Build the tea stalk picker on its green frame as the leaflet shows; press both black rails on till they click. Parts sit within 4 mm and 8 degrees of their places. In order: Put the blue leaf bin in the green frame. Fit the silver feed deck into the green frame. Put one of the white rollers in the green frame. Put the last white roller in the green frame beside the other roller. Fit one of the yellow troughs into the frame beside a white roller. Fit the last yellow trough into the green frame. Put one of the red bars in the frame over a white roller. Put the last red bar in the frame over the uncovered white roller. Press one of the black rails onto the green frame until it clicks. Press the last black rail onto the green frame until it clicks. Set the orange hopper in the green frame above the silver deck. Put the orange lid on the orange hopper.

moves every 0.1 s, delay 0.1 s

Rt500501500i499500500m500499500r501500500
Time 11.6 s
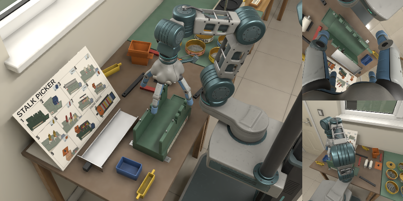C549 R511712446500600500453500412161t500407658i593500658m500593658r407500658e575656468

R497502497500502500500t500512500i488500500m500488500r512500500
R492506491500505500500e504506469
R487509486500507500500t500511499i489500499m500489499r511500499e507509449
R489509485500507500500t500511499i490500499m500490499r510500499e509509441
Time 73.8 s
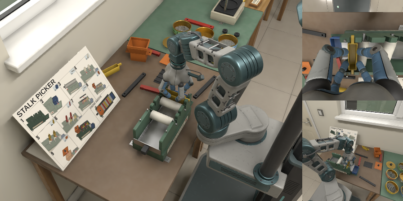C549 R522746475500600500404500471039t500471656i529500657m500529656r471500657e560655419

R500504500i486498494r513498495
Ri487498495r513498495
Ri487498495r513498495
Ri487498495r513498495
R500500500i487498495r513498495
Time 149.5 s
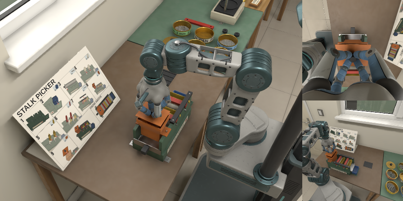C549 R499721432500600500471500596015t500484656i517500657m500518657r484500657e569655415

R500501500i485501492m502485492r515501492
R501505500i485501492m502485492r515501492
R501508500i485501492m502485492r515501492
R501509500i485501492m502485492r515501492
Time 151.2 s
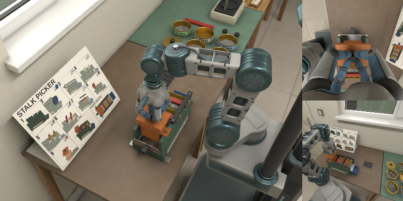C549 R499726432500600500471500596020t500481656i519500657m500520657r481500657e569655415

Rt500493501
Ri504500500m500504500
R500499500m500502500
R500492500
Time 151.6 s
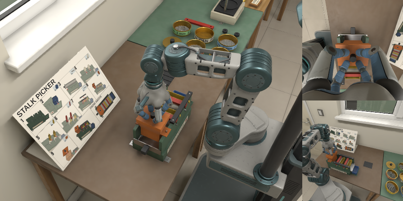C549 R499726432500600500471500596034t500474657i526500657m500527657r474500657e569655415

R500483500m500500501
R500473500m500499500r501500500
R500466500m500499500
R500462500
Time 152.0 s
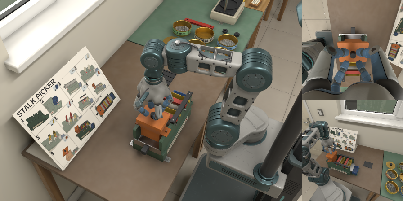C549 R499717432500600500471500596034t500474657i526500657m500527658r473500657e569655415

R500461500
R500469500
R500479500
R500490500
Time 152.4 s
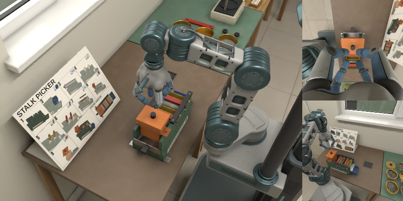C549 R499703432500600500471500596034t500474657i526500657m500527657r474500657e567655417

R500497500
hold
hold
hold
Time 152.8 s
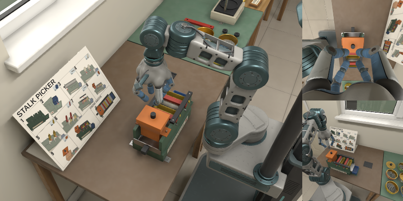C549 R499701432500600500471500596034t500474657i526500657m500527657r474500657e567655417

hold
hold
hold
hold
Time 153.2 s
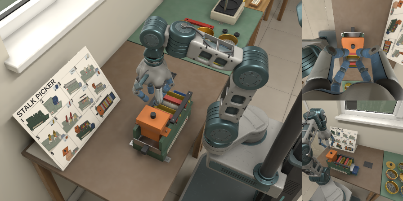C549 R499701432500600500471500596034t500474657i526500657m500527657r474500657e567655417

hold
hold
hold
hold
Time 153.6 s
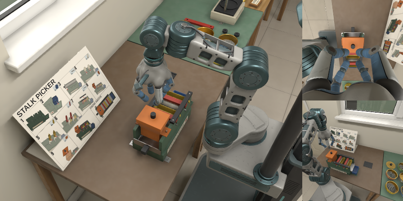C549 R499701432500600500471500596034t500474657i526500657m500527657r474500657e567655417

done
